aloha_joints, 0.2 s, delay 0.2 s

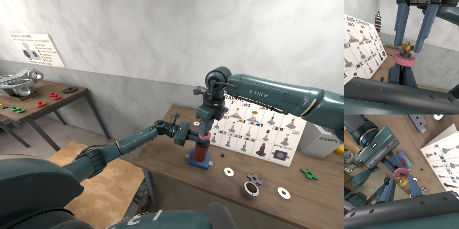R joints 95 11 -90 81 -85 93 8, 477 7 227, 0 0 -100, 88 -47 0, 34. L joints 36 30 -47 82 -46 57 -89, 476 8 167, -2 -100 0, -100 2 0, 11. Torso joints 467. Base. Camera 111 28 559, 75 26 -61, 33 -95 0
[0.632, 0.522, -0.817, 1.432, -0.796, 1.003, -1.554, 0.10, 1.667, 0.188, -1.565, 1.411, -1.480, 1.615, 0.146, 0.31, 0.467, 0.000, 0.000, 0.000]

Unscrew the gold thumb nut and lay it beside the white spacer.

[0.634, 0.524, -0.817, 1.436, -0.797, 1.002, -1.550, 0.00, 1.701, 0.189, -1.607, 1.409, -1.437, 1.583, 1.026, 0.31, 0.466, 0.000, 0.000, 0.000]
